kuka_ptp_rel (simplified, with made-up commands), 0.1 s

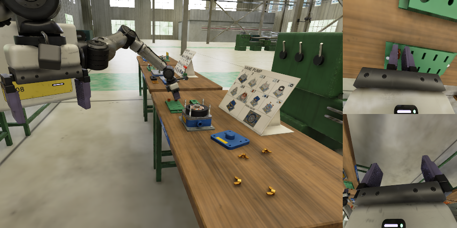R joints 105 26 -88 94 -76 98 -110, 519 -77 1131, 0 0 -100, 0 -100 0, 94. L joints 71 134 -116 93 99 -31 12, -14 787 865, 18 29 -94, 84 -54 0, 13. Torso joints 305. Camera 911 -175 1256, -66 66 -36, 70 72 2

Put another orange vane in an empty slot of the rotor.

L: PTP_REL {A1 0.13, A2 0.11, A3 0.05, A4 -0.03, A5 0.14, A6 -0.14, A7 -0.50}
